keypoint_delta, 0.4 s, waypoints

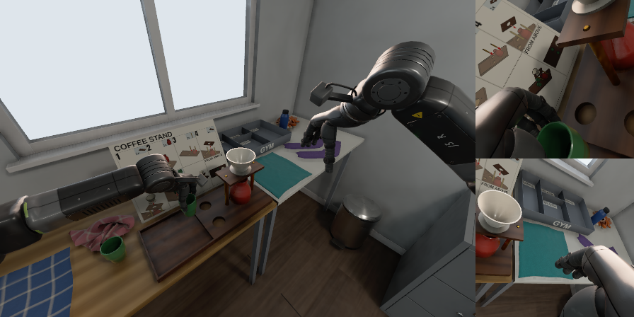R 201 236 379, 0 100 0, -14 0 99, 96, tips 15 -12 123, 21 106 124, 4 106 125, -13 107 122, -28 104 102. L -161 453 421, 0 100 -1, -10 -1 -99, 50, tips 15 -12 124, 21 -76 125, 4 -77 126, -12 -71 122, -28 -72 109. Base. Camera 1351, 1 55 83, 100 -1 0

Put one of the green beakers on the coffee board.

R501500500 L543516561514501518486500488t500484498i499509498m500507499r500500500l500500500 B500500500
